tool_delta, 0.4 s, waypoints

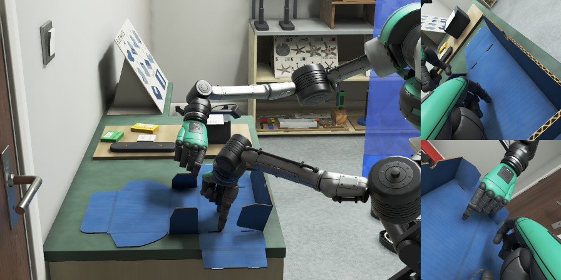R -48 625 1426, -19 96 -21, 7 -20 -98, 29, tips 16 16 107, 16 76 108, 7 43 74, -10 40 66, -22 39 60. L 19 665 1304, -19 98 1, 3 1 -100, 49, tips 14 -1 124, 14 -87 125, 6 -44 72, -10 -41 64, -21 -39 58. Base. Camera 682, 0 35 94, 100 1 0

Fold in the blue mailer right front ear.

R547459431485513504499t500500499i499500500m500500500l500500500 L504502521502502501501t500499500i501496500m500500500r500500499l501500499 B500500500
